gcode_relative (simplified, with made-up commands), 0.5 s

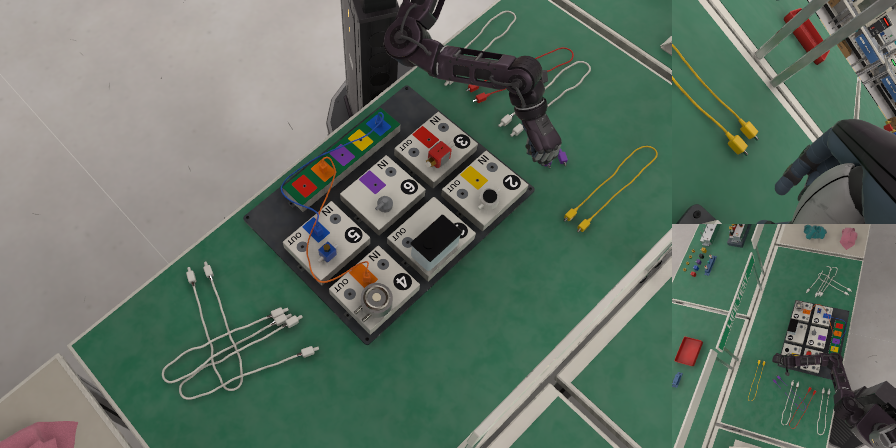R 111 -638 142, -15 -8 -99, 50 -87 0, 13, tips 13 21 104, 12 57 105, 6 36 62, -9 34 56, -18 33 49. Base. Camera -421 -1348 1486, 5 44 -90, 97 -22 -5

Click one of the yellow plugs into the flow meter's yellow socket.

G91 G1 X67.2 Y-65.1 Z-54.9 A-14.1 B23.0 C-2.9 S12.5
M100 (thumb) -1.2 -0.1 0.0
